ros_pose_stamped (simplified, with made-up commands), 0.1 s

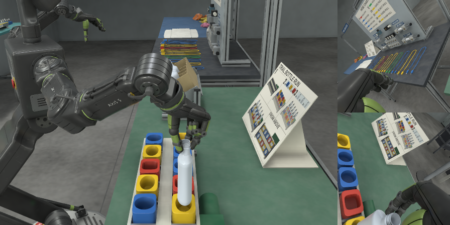R 223 -730 269, -1 0 -100, 97 26 -1, 15, tips 15 31 124, 24 61 126, 6 61 125, -10 43 56, -22 42 51. L 373 412 337, 30 11 -95, -89 -32 -32, 96, tips 15 12 123, 21 -106 124, 4 -106 125, -13 -107 122, -28 -104 102. Base. Camera -144 -1337 654, 43 81 -39, 88 -48 -2
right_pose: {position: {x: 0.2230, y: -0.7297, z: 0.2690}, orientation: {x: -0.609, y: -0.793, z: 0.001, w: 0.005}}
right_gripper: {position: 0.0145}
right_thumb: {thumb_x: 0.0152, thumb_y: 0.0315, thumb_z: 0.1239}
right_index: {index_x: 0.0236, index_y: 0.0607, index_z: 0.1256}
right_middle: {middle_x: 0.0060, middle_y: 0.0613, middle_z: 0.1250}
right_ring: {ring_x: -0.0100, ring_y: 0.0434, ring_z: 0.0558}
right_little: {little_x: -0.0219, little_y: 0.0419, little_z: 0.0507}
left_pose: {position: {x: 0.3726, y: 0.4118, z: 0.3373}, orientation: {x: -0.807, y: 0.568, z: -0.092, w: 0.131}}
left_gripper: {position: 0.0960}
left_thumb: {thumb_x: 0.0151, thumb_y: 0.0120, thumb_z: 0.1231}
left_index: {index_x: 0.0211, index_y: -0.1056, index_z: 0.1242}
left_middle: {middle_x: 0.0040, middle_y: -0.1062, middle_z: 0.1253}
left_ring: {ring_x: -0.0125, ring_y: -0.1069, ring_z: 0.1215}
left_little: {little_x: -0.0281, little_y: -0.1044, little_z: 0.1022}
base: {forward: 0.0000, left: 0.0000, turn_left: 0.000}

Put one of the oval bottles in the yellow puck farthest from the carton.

right_pose: {position: {x: 0.2225, y: -0.7312, z: 0.2665}, orientation: {x: -0.609, y: -0.793, z: 0.005, w: 0.003}}
right_gripper: {position: 0.0004}
right_thumb: {thumb_x: 0.0181, thumb_y: 0.0531, thumb_z: 0.1159}
right_index: {index_x: 0.0220, index_y: 0.0485, index_z: 0.1215}
right_middle: {middle_x: 0.0056, middle_y: 0.0514, middle_z: 0.1208}
right_ring: {ring_x: -0.0102, ring_y: 0.0436, ring_z: 0.0556}
right_little: {little_x: -0.0214, little_y: 0.0415, little_z: 0.0513}
left_pose: {position: {x: 0.3726, y: 0.4120, z: 0.3374}, orientation: {x: -0.807, y: 0.568, z: -0.092, w: 0.130}}
base: {forward: -0.0001, left: -0.0001, turn_left: 0.000}
